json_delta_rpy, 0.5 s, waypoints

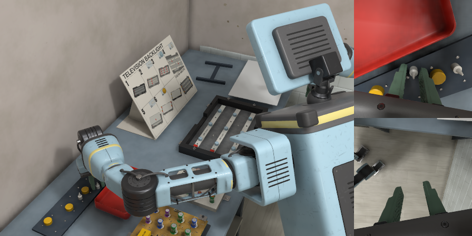R 439 -261 143, 1 0 -100, 85 -52 1, 36. L 431 641 24, 1 1 -100, -3 100 1, 22. Base. Camera -577 804 1025, 74 -34 -59, -42 -91 1

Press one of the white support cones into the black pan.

{"right": {"position": {"x": 0.0, "y": -0.1, "z": -0.1}}, "left": {"position": {"x": -0.1, "y": 0.0, "z": -0.3}, "grip": 0.00}}
